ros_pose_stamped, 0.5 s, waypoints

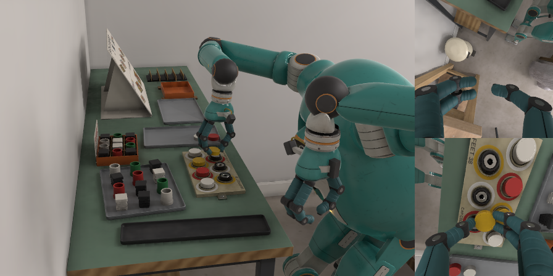R 389 -127 63, 11 3 -99, 95 28 11, 29, tips 0 -23 145, 12 23 146, -12 23 146. L 322 427 169, 0 0 -100, -93 -36 0, 22, tips 0 20 129, 12 -19 131, -12 -19 131. Base. Camera 665 1119 651, -18 -90 -40, -98 19 2
right_pose: {position: {x: 0.3887, y: -0.1270, z: 0.0631}, orientation: {x: 0.597, y: 0.800, z: 0.046, w: 0.035}}
right_gripper: {position: 0.0286}
right_thumb: {thumb_x: 0.0000, thumb_y: -0.0227, thumb_z: 0.1448}
right_index: {index_x: 0.0115, index_y: 0.0231, index_z: 0.1463}
right_middle: {middle_x: -0.0115, middle_y: 0.0229, middle_z: 0.1463}
left_pose: {position: {x: 0.3216, y: 0.4270, z: 0.1692}, orientation: {x: -0.825, y: 0.565, z: 0.003, w: 0.000}}
left_gripper: {position: 0.0225}
left_thumb: {thumb_x: 0.0000, thumb_y: 0.0203, thumb_z: 0.1295}
left_index: {index_x: 0.0115, index_y: -0.0195, index_z: 0.1310}
left_middle: {middle_x: -0.0115, middle_y: -0.0190, middle_z: 0.1311}
base: {forward: 0.0000, left: 0.0000, turn_left: 0.000}

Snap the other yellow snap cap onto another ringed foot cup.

right_pose: {position: {x: 0.3705, y: -0.0294, z: 0.0517}, orientation: {x: 0.582, y: 0.810, z: 0.061, w: 0.042}}
right_gripper: {position: 0.0139}
right_thumb: {thumb_x: 0.0000, thumb_y: -0.0027, thumb_z: 0.1371}
right_index: {index_x: 0.0115, index_y: 0.0065, index_z: 0.1413}
right_middle: {middle_x: -0.0115, middle_y: 0.0069, middle_z: 0.1409}
left_pose: {position: {x: 0.3216, y: 0.4271, z: 0.1696}, orientation: {x: -0.825, y: 0.565, z: 0.002, w: 0.000}}
left_gripper: {position: 0.0226}
left_thumb: {thumb_x: 0.0000, thumb_y: 0.0202, thumb_z: 0.1301}
left_index: {index_x: 0.0115, index_y: -0.0196, index_z: 0.1310}
left_middle: {middle_x: -0.0115, middle_y: -0.0188, middle_z: 0.1311}
base: {forward: 0.0000, left: -0.0002, turn_left: 0.000}
